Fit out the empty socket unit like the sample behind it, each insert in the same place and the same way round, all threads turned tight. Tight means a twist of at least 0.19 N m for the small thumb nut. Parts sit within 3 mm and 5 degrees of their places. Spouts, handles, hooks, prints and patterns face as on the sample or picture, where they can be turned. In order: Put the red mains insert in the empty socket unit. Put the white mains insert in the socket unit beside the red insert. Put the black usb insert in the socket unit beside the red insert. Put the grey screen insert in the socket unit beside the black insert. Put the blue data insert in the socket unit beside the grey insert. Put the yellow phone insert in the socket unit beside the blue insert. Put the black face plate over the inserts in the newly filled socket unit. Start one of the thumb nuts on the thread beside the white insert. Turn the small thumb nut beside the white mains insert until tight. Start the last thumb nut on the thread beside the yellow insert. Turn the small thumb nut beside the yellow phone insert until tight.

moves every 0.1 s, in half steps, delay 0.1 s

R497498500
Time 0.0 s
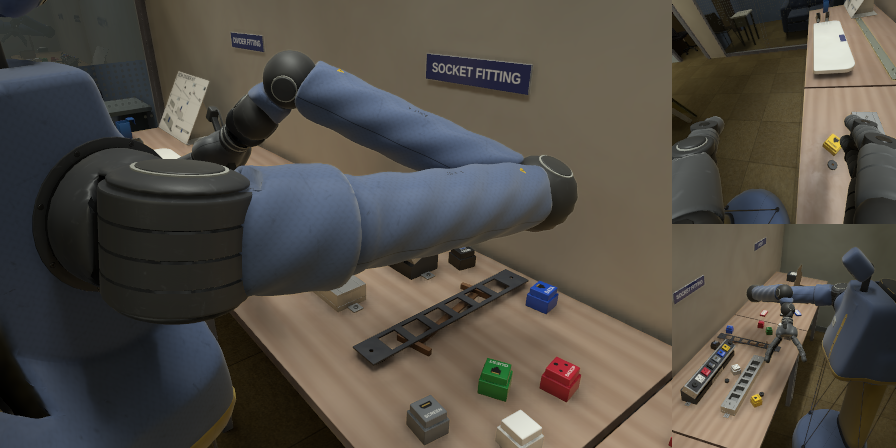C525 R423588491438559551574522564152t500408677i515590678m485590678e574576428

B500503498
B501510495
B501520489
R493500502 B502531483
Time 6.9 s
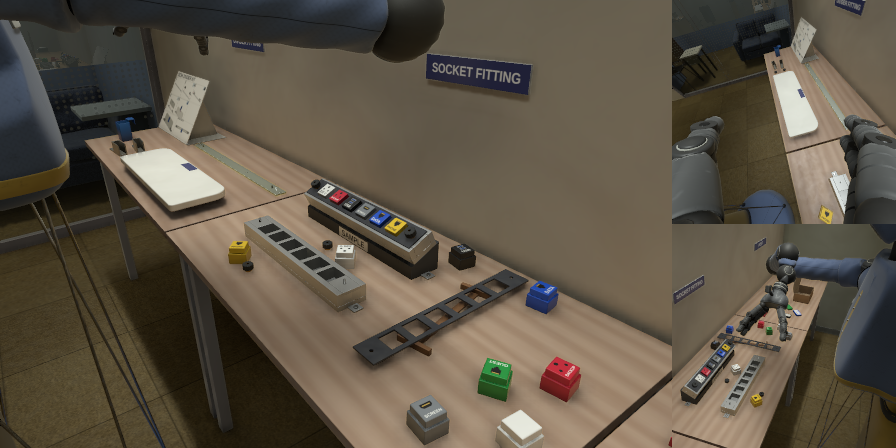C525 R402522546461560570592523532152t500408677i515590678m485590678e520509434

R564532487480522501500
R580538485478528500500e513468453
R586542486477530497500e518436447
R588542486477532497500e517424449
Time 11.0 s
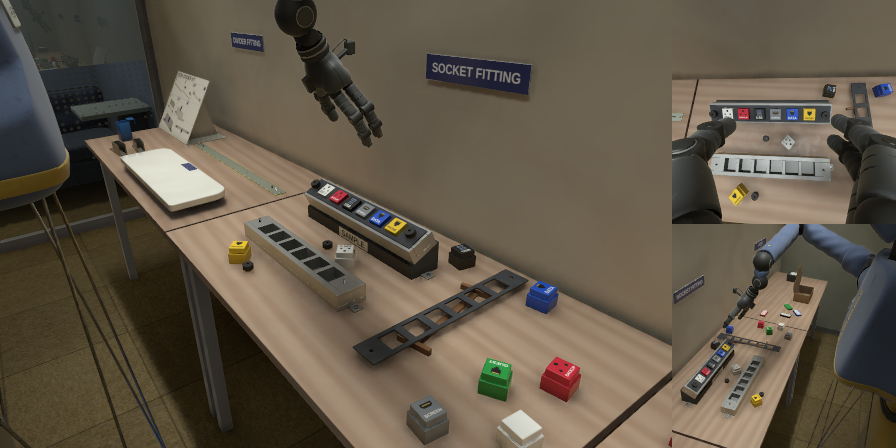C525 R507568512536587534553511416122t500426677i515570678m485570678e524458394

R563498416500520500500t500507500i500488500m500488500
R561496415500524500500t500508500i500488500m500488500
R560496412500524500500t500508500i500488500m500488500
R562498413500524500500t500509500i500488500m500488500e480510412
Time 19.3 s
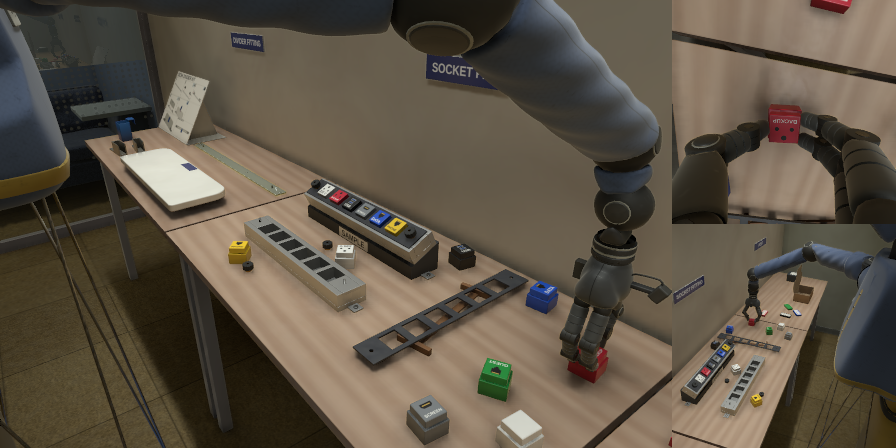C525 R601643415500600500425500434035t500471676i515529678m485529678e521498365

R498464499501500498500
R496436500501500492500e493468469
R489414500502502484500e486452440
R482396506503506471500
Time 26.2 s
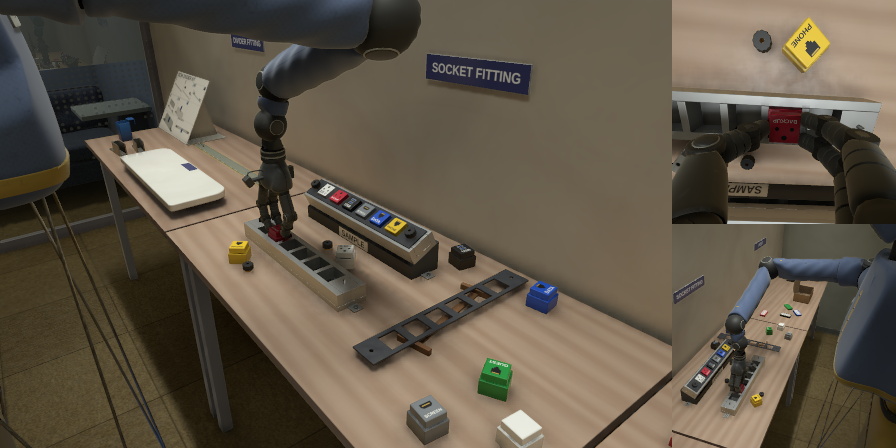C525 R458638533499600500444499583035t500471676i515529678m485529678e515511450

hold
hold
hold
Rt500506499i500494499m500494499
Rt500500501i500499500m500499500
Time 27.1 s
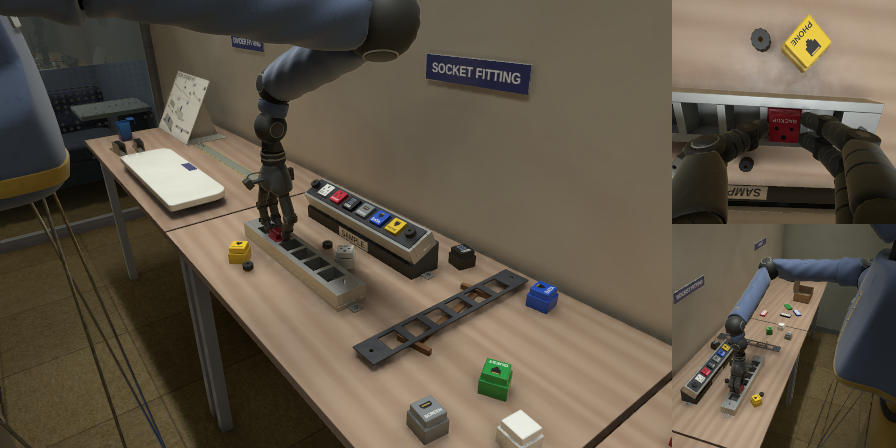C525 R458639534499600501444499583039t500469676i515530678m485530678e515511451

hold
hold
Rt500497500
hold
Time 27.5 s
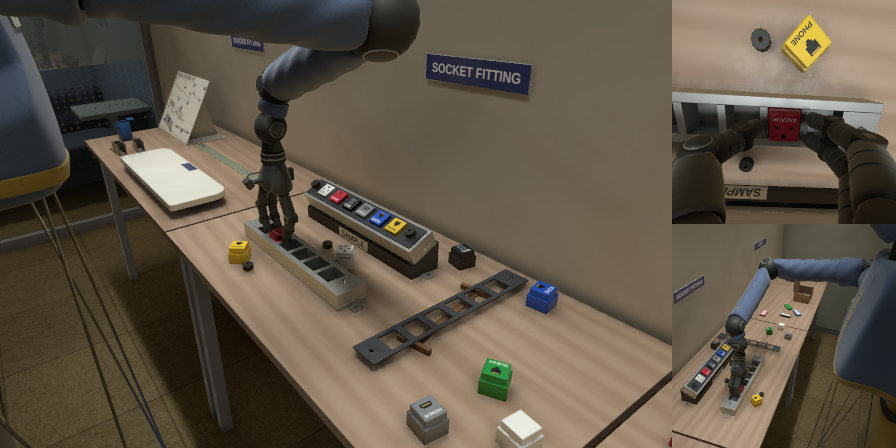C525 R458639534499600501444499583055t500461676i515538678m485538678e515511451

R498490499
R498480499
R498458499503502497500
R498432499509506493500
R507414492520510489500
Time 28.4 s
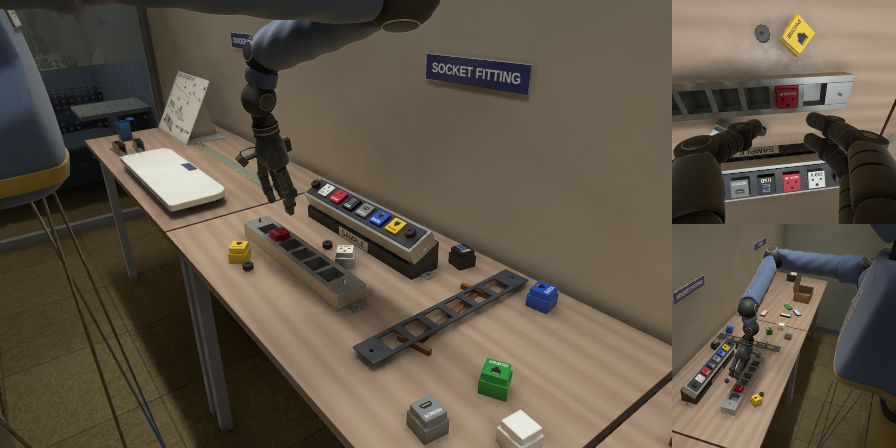C525 R463616531512597520454487588056t500460676i515538678m485538678e521499436

R585476455528528485500e518504378
R591498453513528495500e512506392
R592512456500528504500e504502417
R585532461487528516500
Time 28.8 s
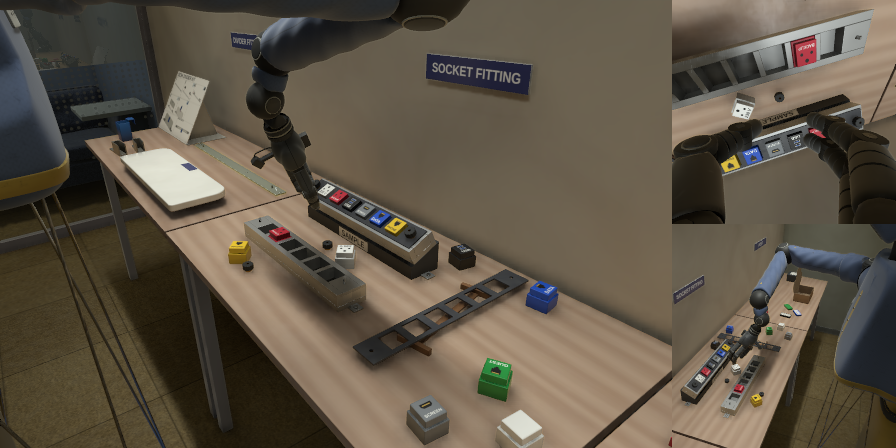C525 R481610522526590534470474592056t500460676i515538678m485538678e525498413

R571554469479528526500
R554570479472528532500
R532578490471526534500
R513566499475520529500e493528549
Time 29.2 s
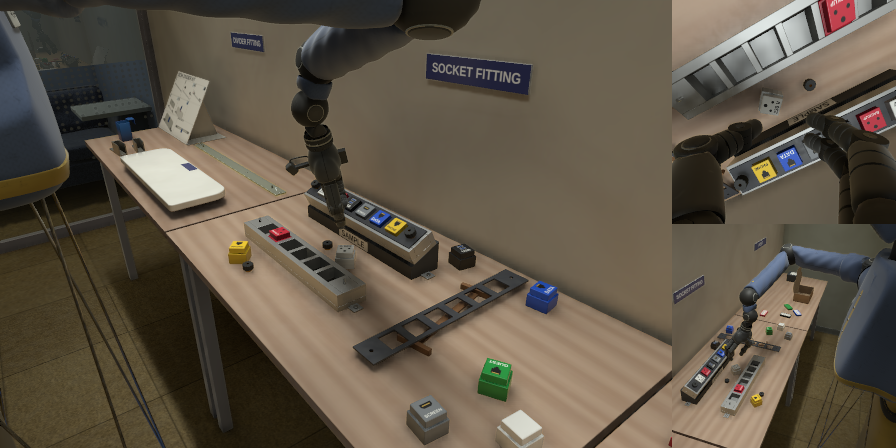C525 R497622514516597516493485599056t500460676i515538678m485538678e525500408

R503544499481514520500e493520543
R497520501487508512500
R496508500
R497502501
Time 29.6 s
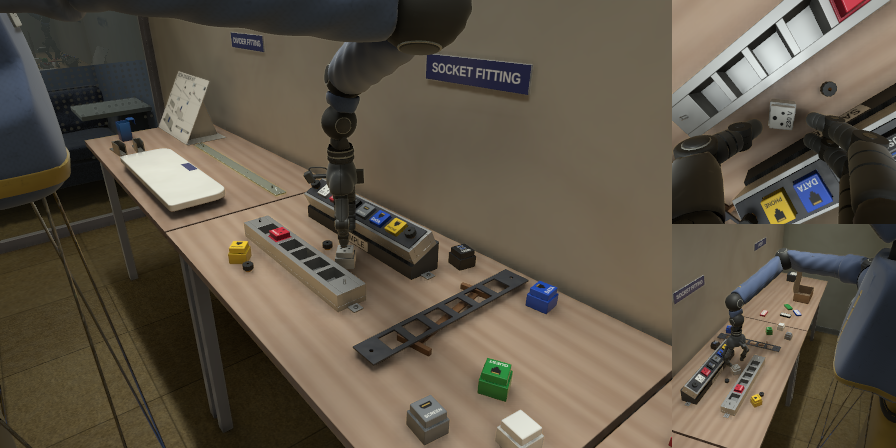C525 R499632513500600501506499600056t500460676i515538678m485538678e524505416

hold
hold
hold
R498506499500502500500t500501500i500499500m500499500
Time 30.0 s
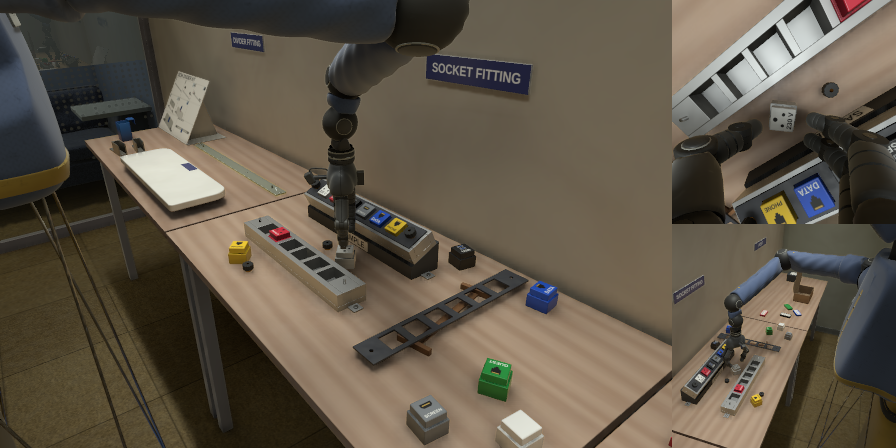C525 R499633513500600500506500600056t500460676i515538678m485538678e524505417

R499516497500506500500t500505499i500495499m500495499
R498530495500506500500t500501500i500498500m500498500
R500538496500506500500t500506499i500495499m500495499
R499532497t500501501i500499500m500499500
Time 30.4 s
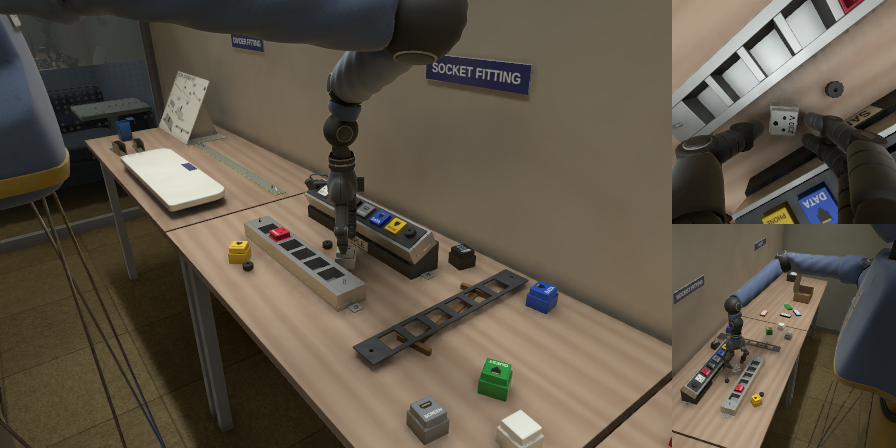C525 R499638513499600500510500600051t500462676i515536678m485536678e523508417

R498520499t500504500i500496500m500496500
R497510501t500499501i500501501m500501501
R497504501i500501500m500501500
hold
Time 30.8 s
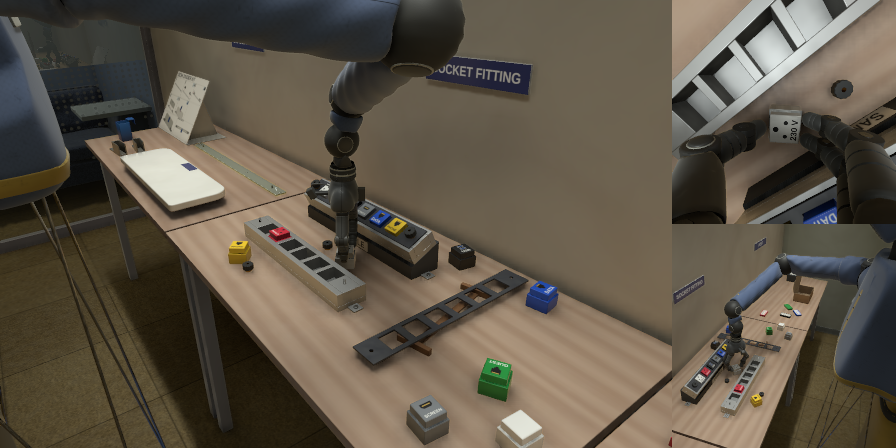C525 R499643513499600500511500599046t500465676i515534678m485534678e523512417

Ri500501500m500501500
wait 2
Rt500505500i500495500m500495500
hold
Rt500505500i500495500m500495500
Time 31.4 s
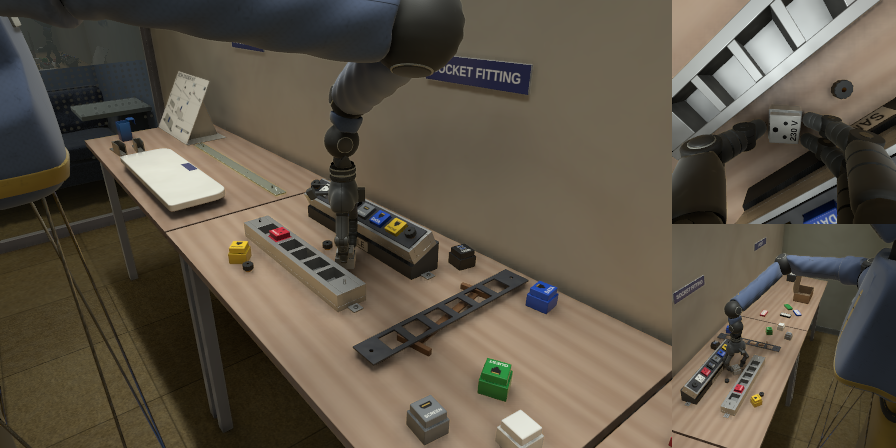C525 R499643513500600500511500599041t500468677i515531678m485531678e523512417

Rt500505500i500495500m500495500
Rt500502500i500495500m500495500
Rt500503499i500498499m500498499
Rt500508497i500495498m500495498
Rt500514495i500492497m500492497
Rt500514495i500490497m500490497
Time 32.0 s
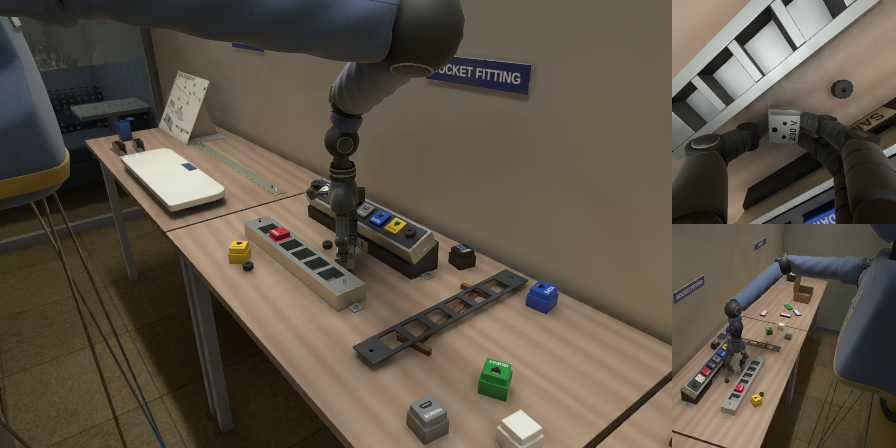C525 R499643513500600500511500599036t500470676i515529678m485529678e523512417

hold
Rt500513496
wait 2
R497486501
R497470501501498498500
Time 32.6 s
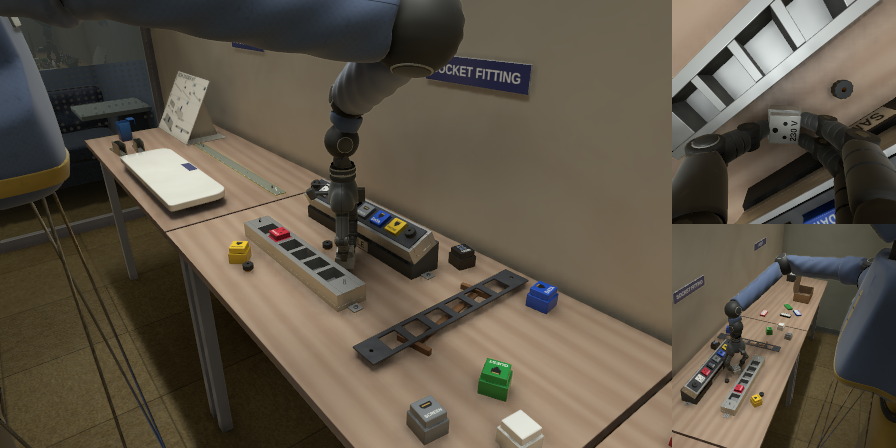C525 R499643513499600500511500599035t500471676i515529678m485529678e523512417

R496442500505492493500e508468480
R492422499512484487500e511452468
R487406501517468479500e512440460
R478398506520452472500
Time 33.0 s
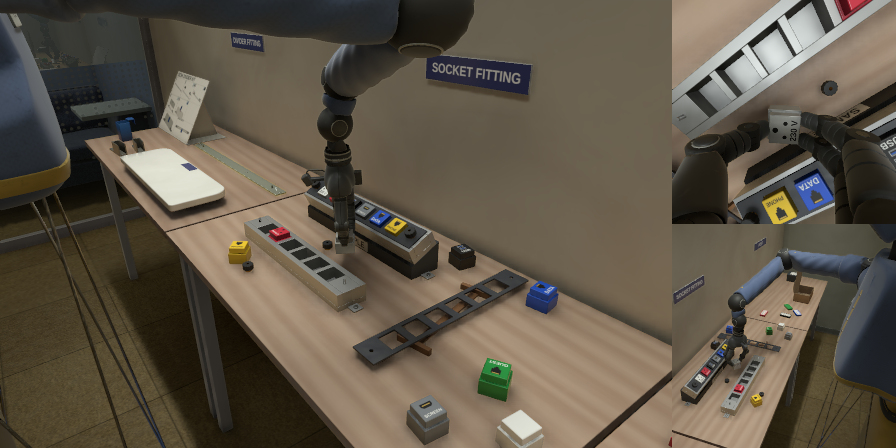C525 R499630513506600506502494600035t500471676i515529678m485529678e524505413

R465400516520438463500
R451410525517430457500
R433430537512426460500e499470513
R421446545505426461500e499476539
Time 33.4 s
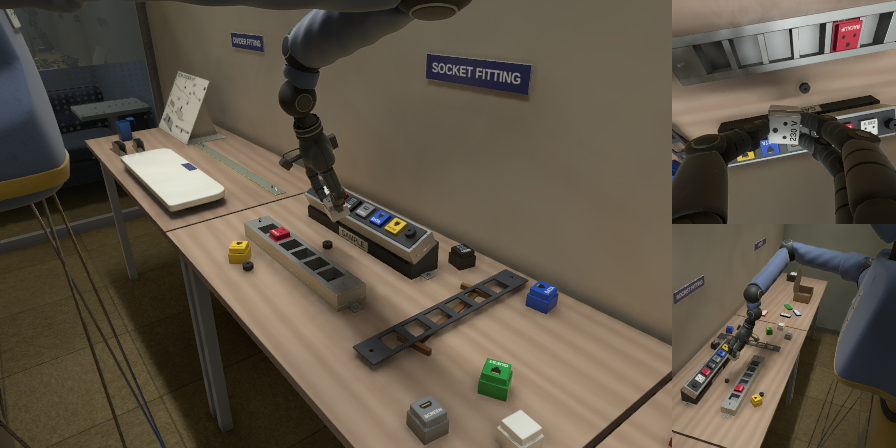C525 R491610517524593527454486588035t500471676i515529678m485529678e526494407

R415464554497426466500e499486560
R410480556490428472500e493492575
R409494558486428477500e485492583
R409502558482428480500
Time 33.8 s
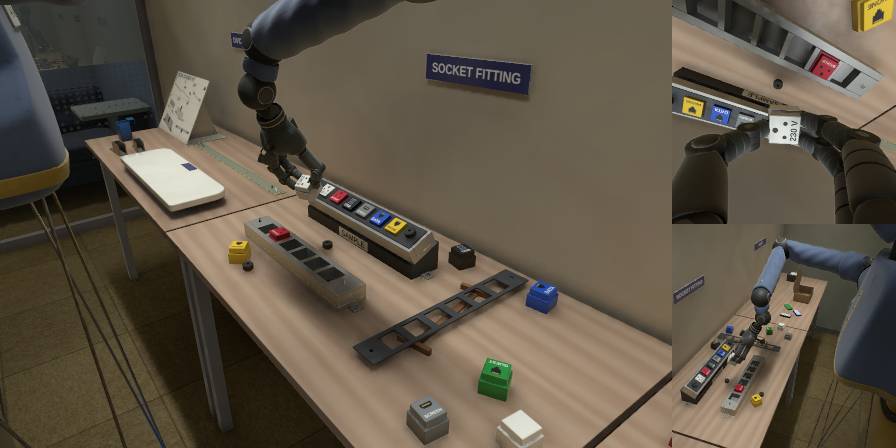C525 R474604528527588539414503552035t500471676i515529678m485529678e525490421

R412514557476428484500
R415524554472426489500
R426546549468424493500e472508588
R439564542466426494500e471514586
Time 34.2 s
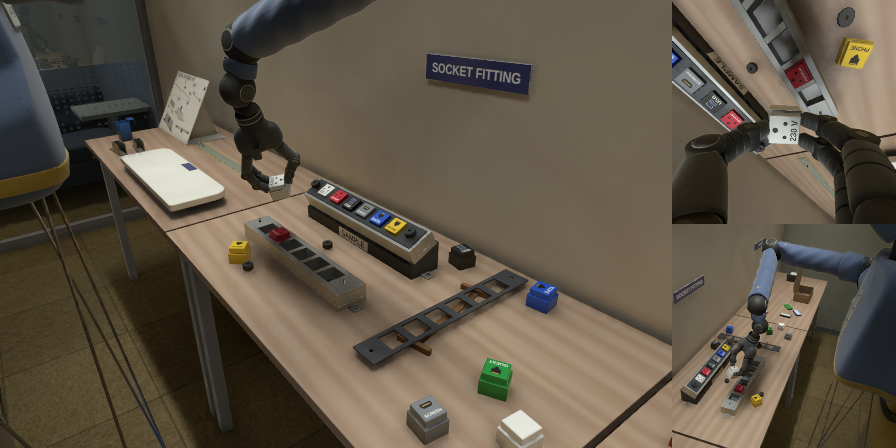C525 R454610541515593533402519491035t500471676i515529678m485529678e519489447

R460574529468434498500e473526567
R478570517474444500500e479526545
R492560503481460503500
R497532501488476504500
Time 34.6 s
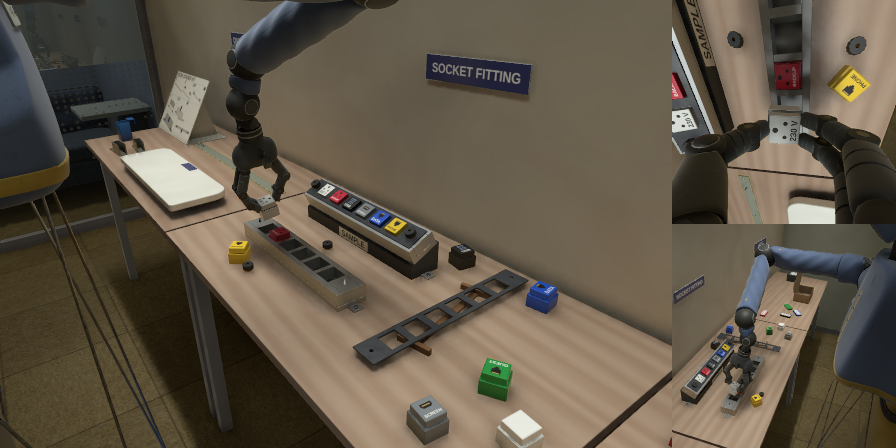C525 R449624545505598519414514452035t500471676i515529678m485529678e514492458

R500514500
R498506499498496499500
hold
hold
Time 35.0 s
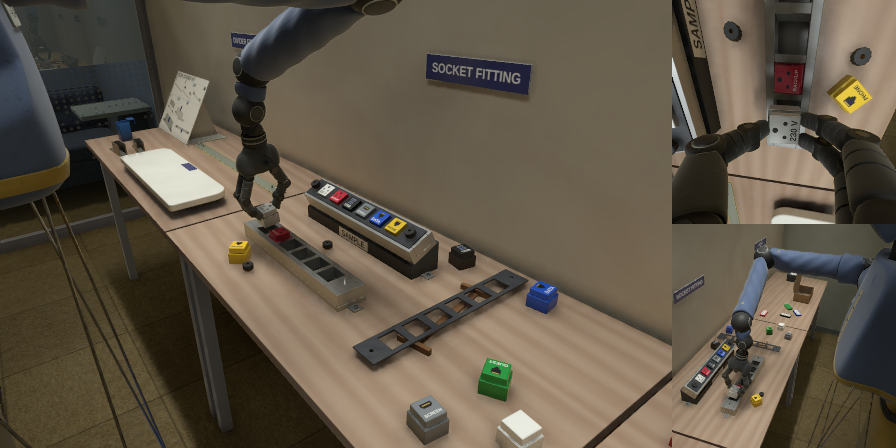C525 R449628545503599516418511445035t500471676i515529678m485529678e513495460

hold
R498506499
R498514499
R498516499
R498514499498500499500
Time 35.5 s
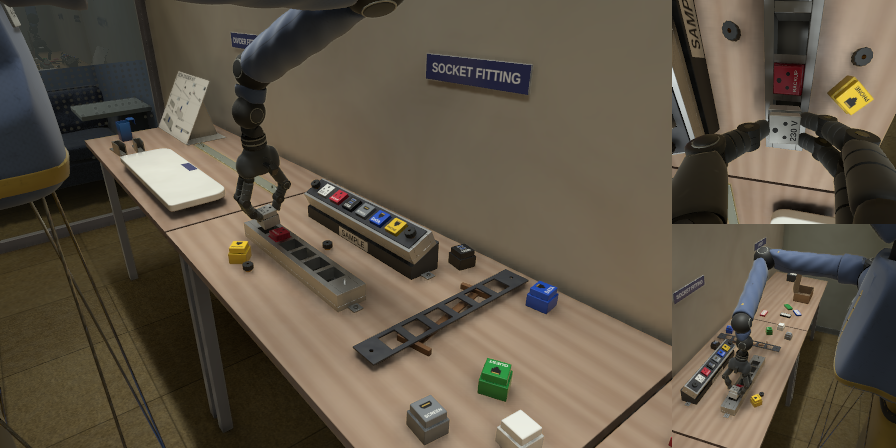C525 R449629544503599516417511445035t500471676i515529678m485529678e513496460

R497508497497500501500
R497504497496500500500
R497504501488500502500
R497508507481500503500
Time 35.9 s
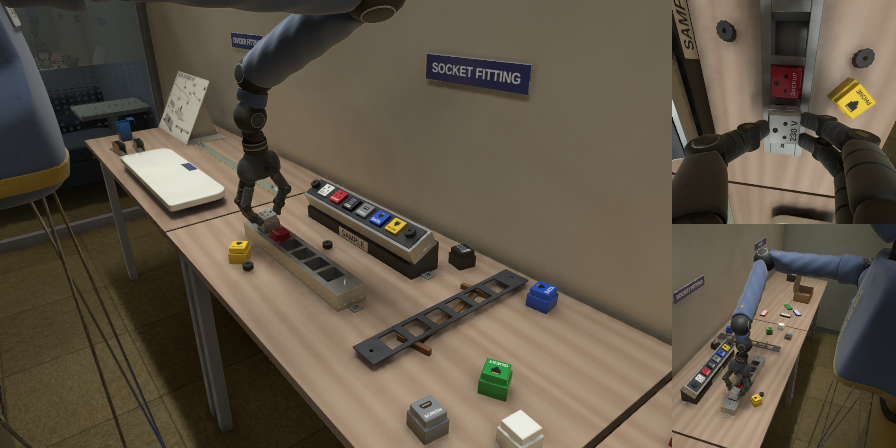C525 R449632544502599514417510444035t500471676i515529678m485529678e512497461

R497514512480500502500
R498516510482500501500
R500516506488500502500
R498514504493502501500
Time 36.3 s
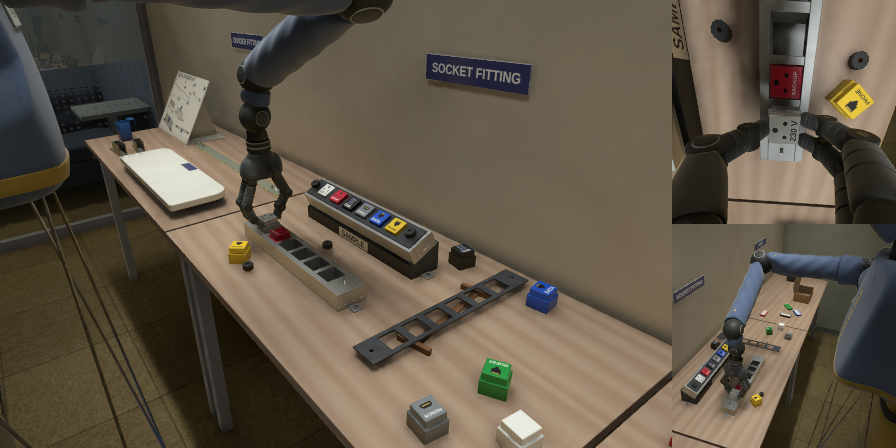C525 R449635545501600501417501444035t500471676i515529678m485529678e508498469

R499512502
R497510501
hold
hold
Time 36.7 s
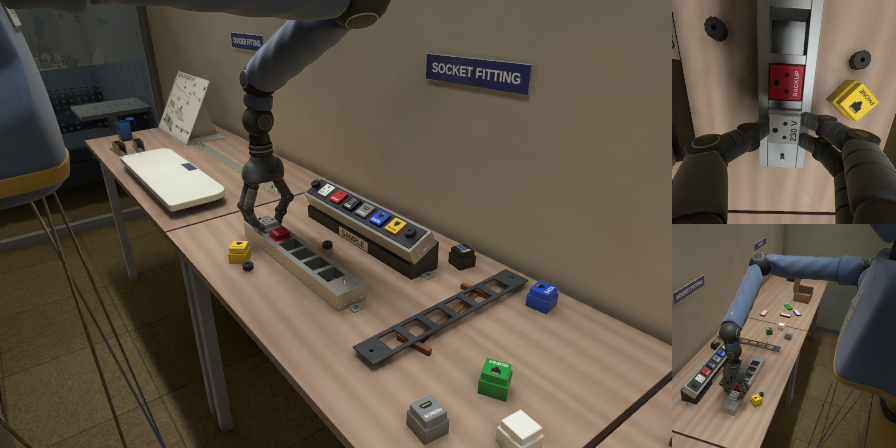C525 R449638546500600498417498444035t500471676i515529678m485529678e506500471

hold
Rt500506499i500495499m500495499
Rt500501500i500499500m500499500
Rt500499500i500502500m500502500
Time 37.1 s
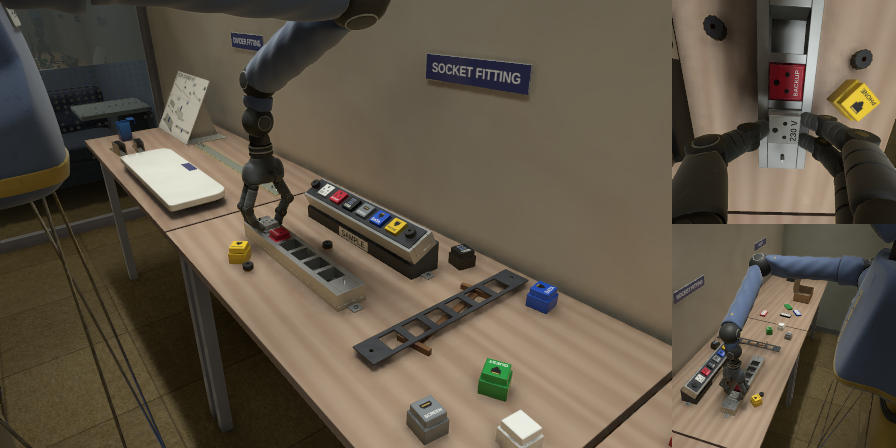C525 R449638546500600498417499444036t500470676i515529678m485529678e506501471

Rt500498500i500503500m500503500
Rt500497500i500504500m500504500
Rt500492500i500507500m500507500
Rt500492500
Ri500505500m500505500
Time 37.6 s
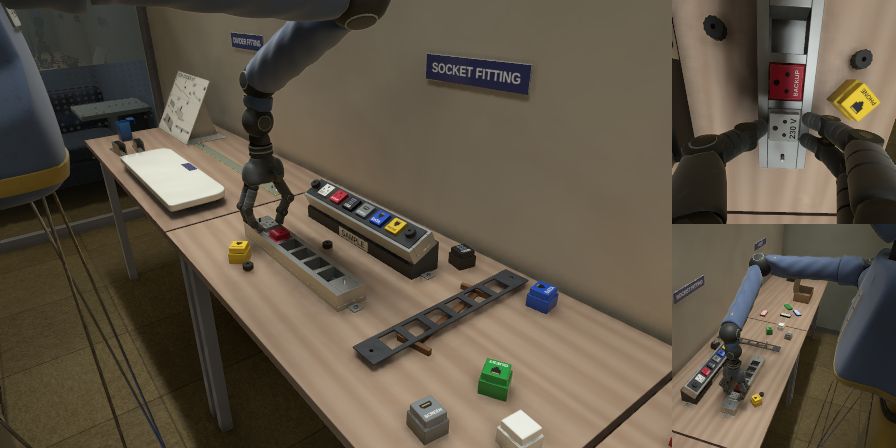C525 R449638546500600498417499444045t500466677i515534678m485534678e506501471

hold
hold
R498492499
R498478499
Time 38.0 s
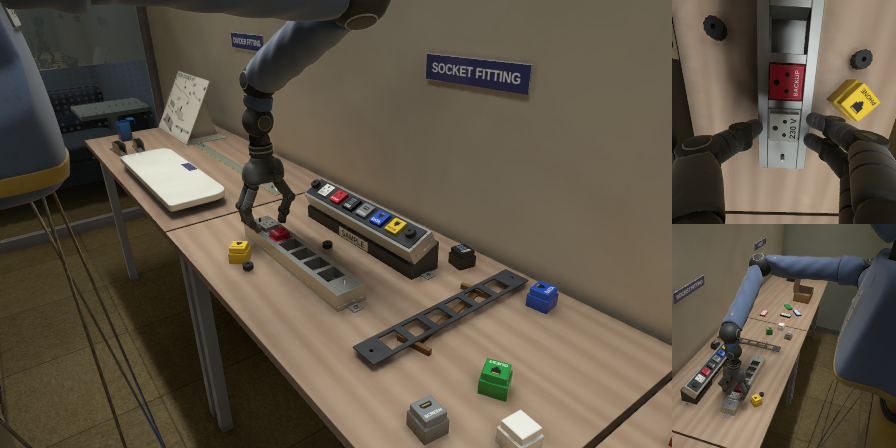C525 R449638546500600498417499444056t500460676i515538678m485538678e506501471

R498454499505500498500e512466487
R501426498510504496500
R516410492518508492500
R537406483529514488500
